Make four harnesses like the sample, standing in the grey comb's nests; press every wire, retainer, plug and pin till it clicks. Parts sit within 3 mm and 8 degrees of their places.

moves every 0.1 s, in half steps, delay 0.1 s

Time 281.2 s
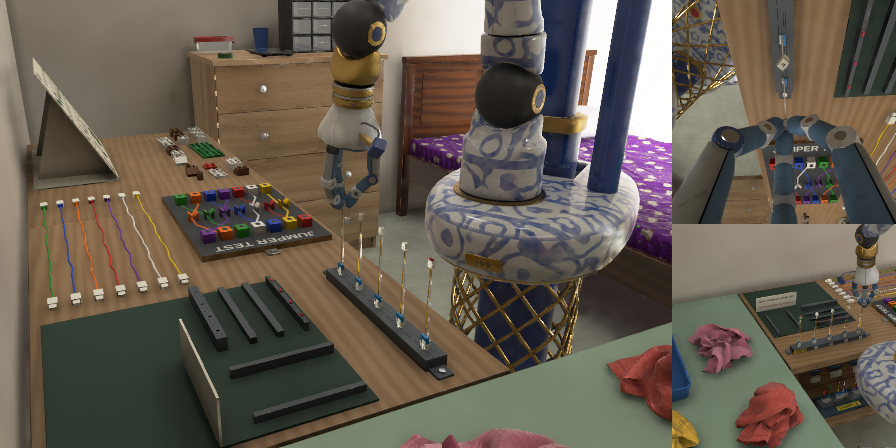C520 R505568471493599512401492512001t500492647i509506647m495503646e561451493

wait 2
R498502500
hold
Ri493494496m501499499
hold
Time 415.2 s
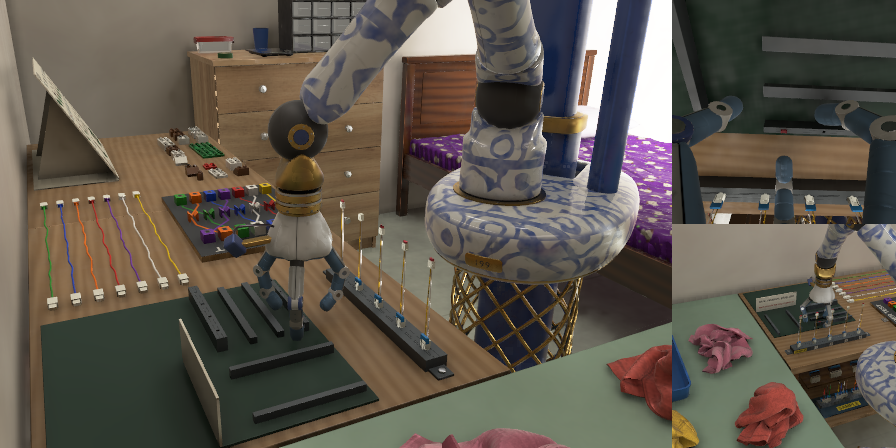C520 R490597436500600500504500600068t500450647i533519640m468519640e546477449

R500500500t500512490i490494497m510494497
Rt500513488i491495499m509495499
Rt500511492i489494500m511494500
Rt500509495i495497499m506496500
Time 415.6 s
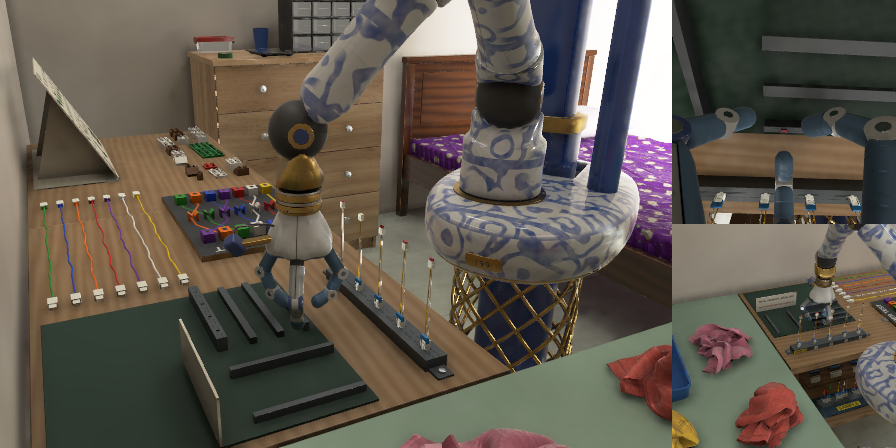C520 R490597436500600500504500600039t500465637i521512633m479512633e546476449

Rt500506499i495497500m504497500
Rt500505500i496498500m503498500
Rt500504500i497498500
Rt500507500m502499500
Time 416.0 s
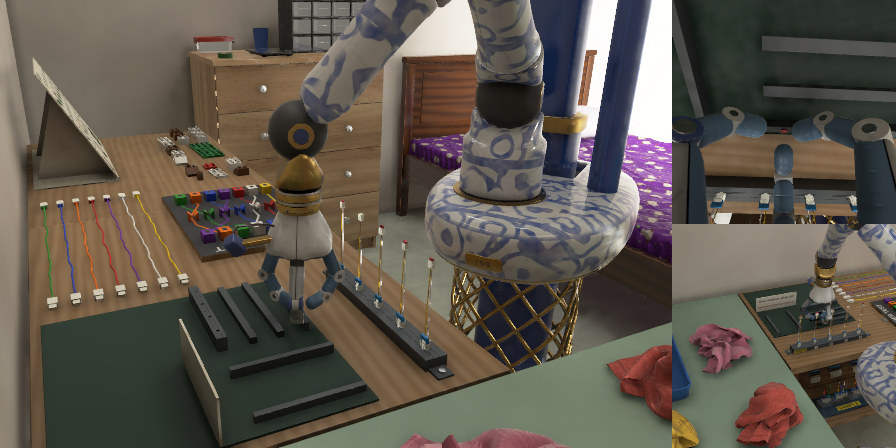C520 R490597436500600500504500600023t500475633i514508633m486508633e546476449

Rt500506500
Rt500506500
Rt500505500
Rt500502498i497498498m503498498
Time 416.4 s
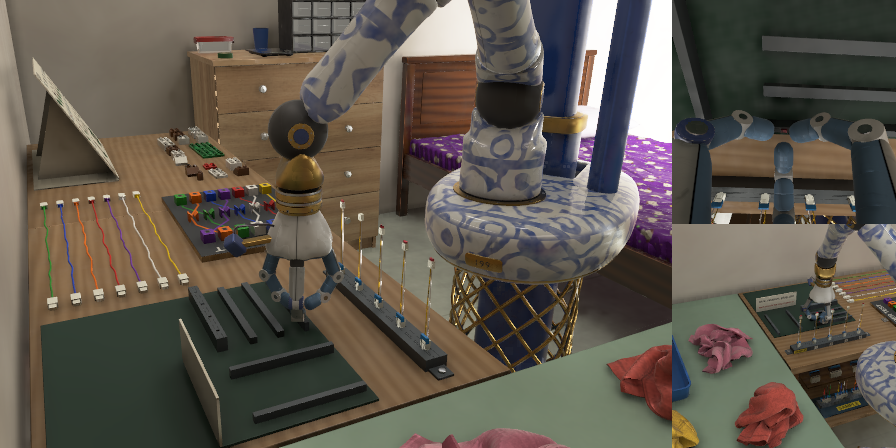C520 R490597436500600500504500600015t500482633i513507633m488507633e546476449

Rt500501500i499500500m501500500
Rt500502500
Ri501501501m499501501
hold
hold
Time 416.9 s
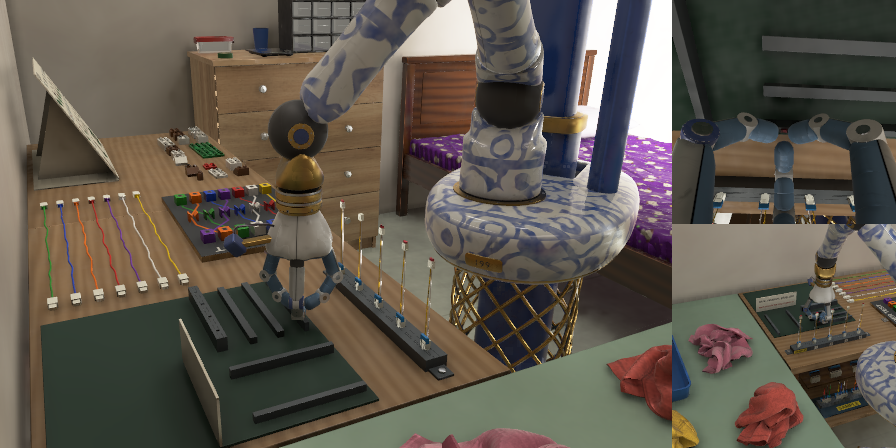C520 R490597436500600500504500600011t500486633i512507633m489507633e546476449

R500508500500504500500
R500514500500506500500
R500510500500506500500
hold
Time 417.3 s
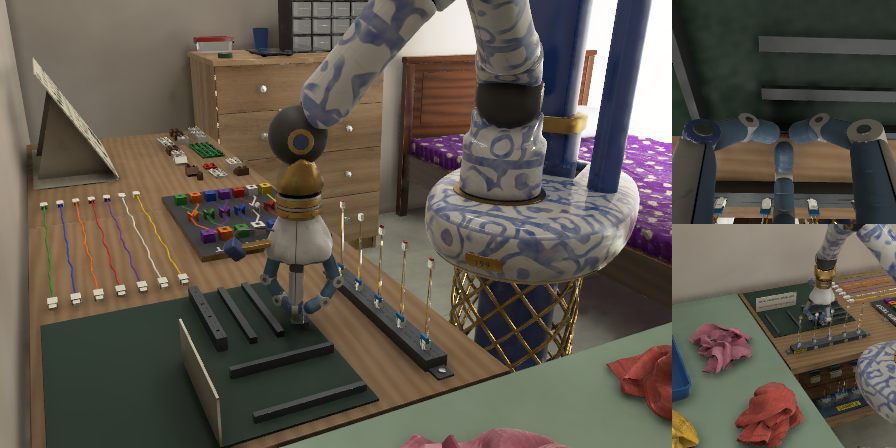C520 R490599435501600500506500600011t500486633i512507633m488507633e545477448

hold
Rt500503500i498498500m503498500
Rt500505500i496497500m504497500
R500500500t500505500i495497500m505497500
Rt500505500i495497500m505497500
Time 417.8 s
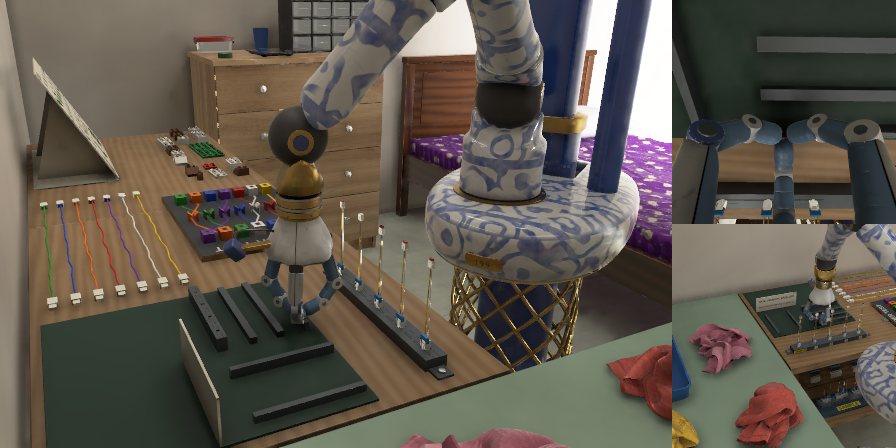C520 R490599435501600500507500600005t500490633i510505633m491505633e545478448

Rt500505500i495497500m505497500
Rt500501499i498499498m502499498
Rt500502498i497498497m504498497
hold
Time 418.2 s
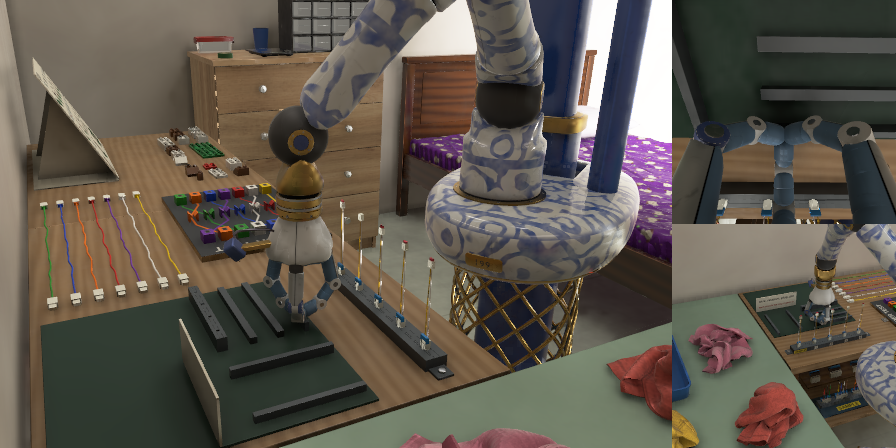C520 R490599435500600500507500600000t500492633i507504634m493504634e545478448

Rt500504498i496497497m505497497
hold
hold
R500494500
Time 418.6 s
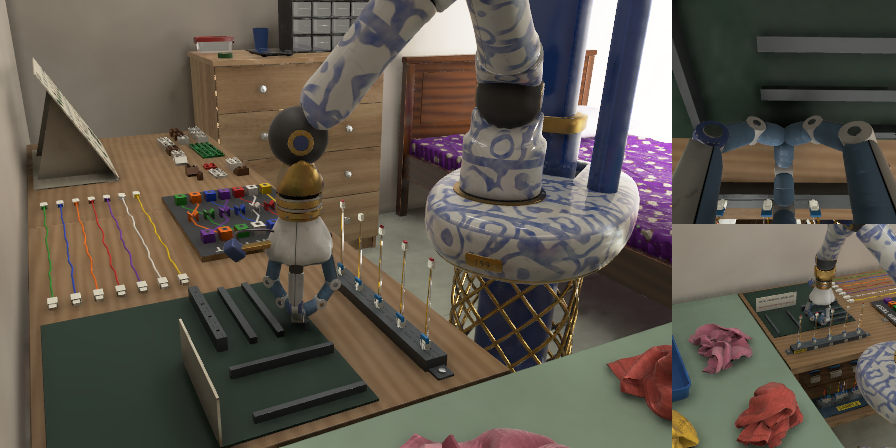C520 R490599435501600500507500600000t500492633i507504633m493504633e545478448

R500488500
R500486500
R500486500
hold
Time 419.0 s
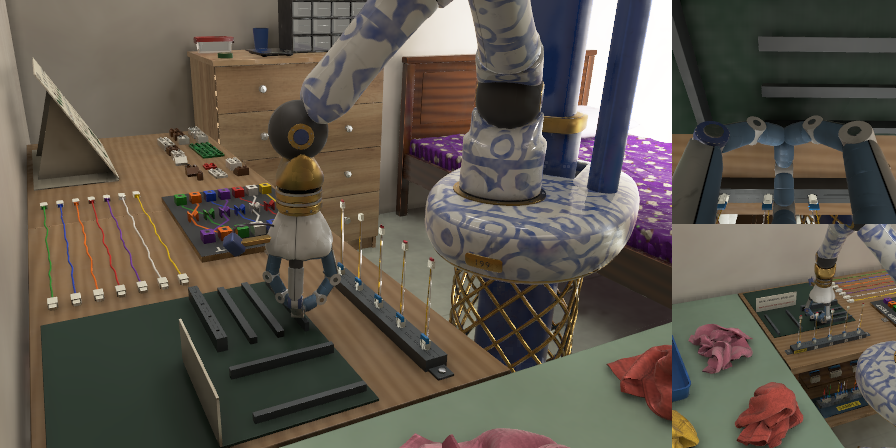C520 R490596436500600500507500600000t500493633i507504633m493504634e546477449

hold
hold
R509466512
R522432524
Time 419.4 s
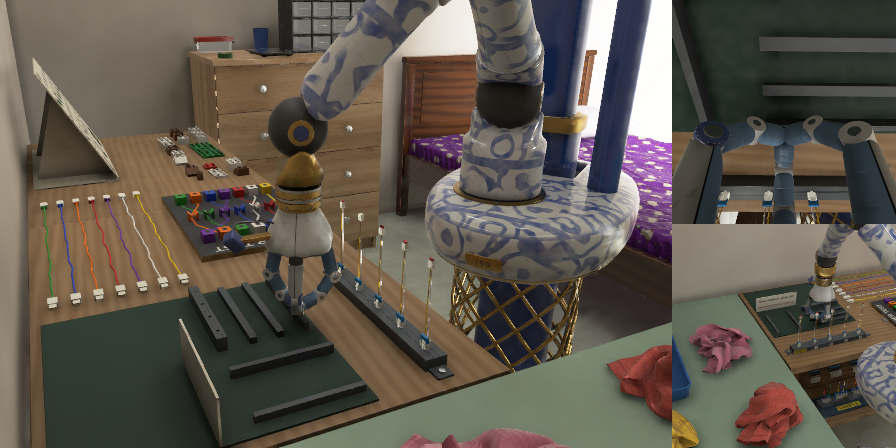C520 R490595436501600500507500600000t500493633i507504633m493504634e546476449

R535410537500498500500
R541408546
R548410555
R553418560
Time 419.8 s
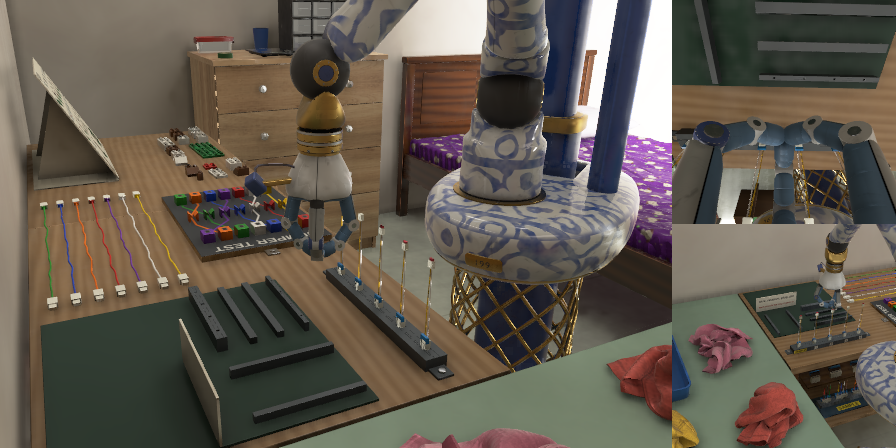C520 R498577444500600500506500600000t500493633i507504633m493504634e556464460

R554432557
R552448554
R540484538
R525514521
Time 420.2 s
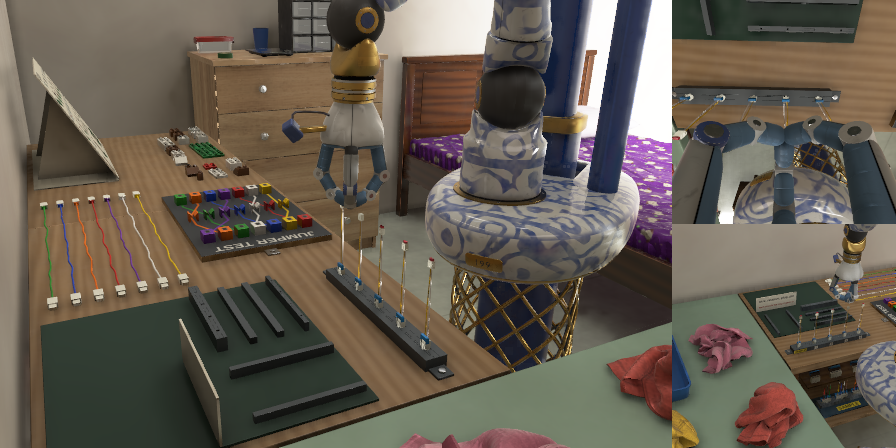C520 R508564455500600499506501600000t500493633i507504633m493504634e566453481

R512518506
hold
hold
hold
R502504500
